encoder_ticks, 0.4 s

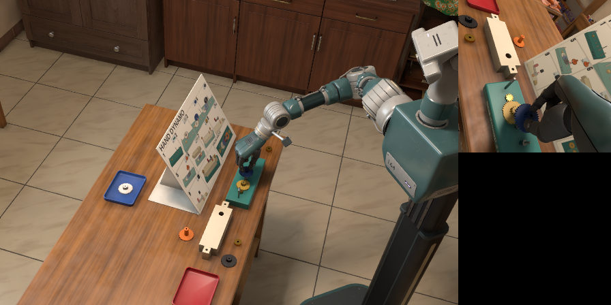R joints -46 50 28 114 57 -43 -4, 337 -420 103, 0 -1 -100, 100 8 0, 3, tips 15 33 125, 16 59 126, 7 44 67, -10 40 59, -21 40 54. Torso joints 804. Base. Camera 969 752 1481, -31 -64 -70, -92 38 6
1525,2616,2369,3343,2696,1557,2003,3,15,33,125,16,59,126,7,44,67,-10,40,59,-21,40,54,804,0,0,2048

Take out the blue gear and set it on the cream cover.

1728,2648,2202,3386,2557,1447,2183,0,15,38,123,16,55,124,7,44,68,-10,42,60,-21,40,55,804,0,0,2048
